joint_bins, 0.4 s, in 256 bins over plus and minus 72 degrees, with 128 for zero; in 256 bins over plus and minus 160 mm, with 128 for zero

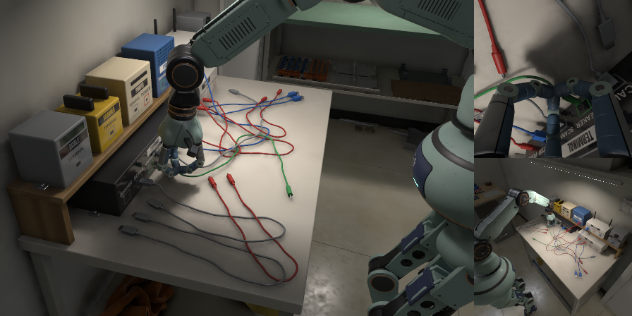R joints -17 59 65 -4 46 13, 628 194 26, 10 0 -100, 99 12 10, 0, tips 0 -6 132, 9 4 133, -4 3 133. Torso joints 307. Base. Camera 324 915 565, 19 -82 -54, -97 -25 4

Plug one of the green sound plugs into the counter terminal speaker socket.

128 129 126 129 129 129 4 128 128 128 128 128 128 128 128 128 128 128 128 128
